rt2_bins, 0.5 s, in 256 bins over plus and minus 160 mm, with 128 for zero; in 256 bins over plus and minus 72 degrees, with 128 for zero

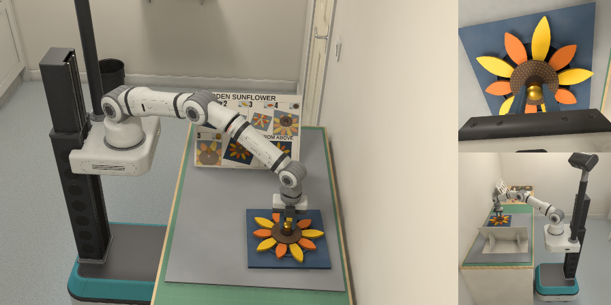R 691 -379 75, 0 0 -100, 100 -2 0, 29. Base. Camera 550 -1638 1339, -4 79 -61, 100 6 1

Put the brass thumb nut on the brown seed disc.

0 128 128 123 128 128 97 208 128 128 128
